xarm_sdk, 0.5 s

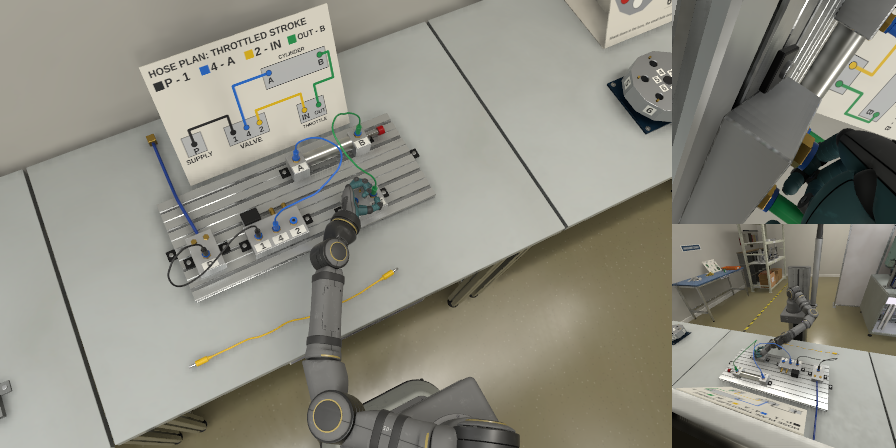R 616 -122 917, 2 -96 -27, 100 2 1, 14, tips 14 21 90, 14 58 92, 5 37 61. Camera 191 247 2048, 32 -21 -92, -44 -89 4
arm.set_servo_cartesian([616.3, -122.5, 917.0, 177.9, 74.1, 89.3])
arm.set_gripper_position(143)
arm.move_thumb(13.6, 21.3, 90.3)
arm.move_index(14.1, 58.1, 91.8)
arm.move_middle(5.3, 36.9, 61.4)

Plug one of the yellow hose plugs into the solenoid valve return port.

arm.set_servo_cartesian([588.1, -68.7, 930.8, 177.5, 73.7, 89.0])
arm.move_thumb(13.2, 20.4, 90.2)
arm.move_index(14.2, 58.3, 91.6)
arm.move_middle(5.3, 37.0, 61.8)
